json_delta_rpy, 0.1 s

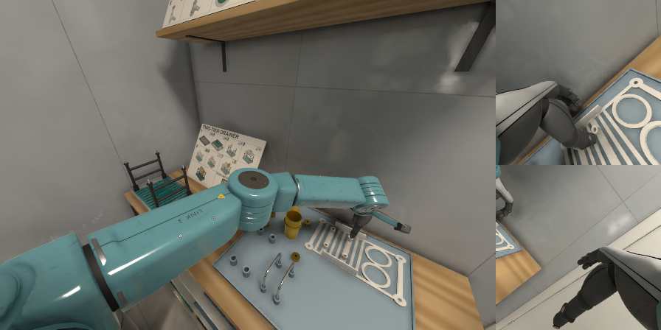R 522 -375 232, 32 -10 -94, 95 2 32, 96, tips 15 -12 123, 24 105 124, 6 106 125. L 693 -37 66, 0 0 -100, -99 10 0, 58, tips 15 -10 124, 24 -83 126, 7 -83 125. Base. Head 34 29. Camera 186 50 508, 73 48 -49, 55 -83 0

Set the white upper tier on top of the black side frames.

{"left": {"position": {"x": -0.1, "y": -0.1, "z": -8.5}}}
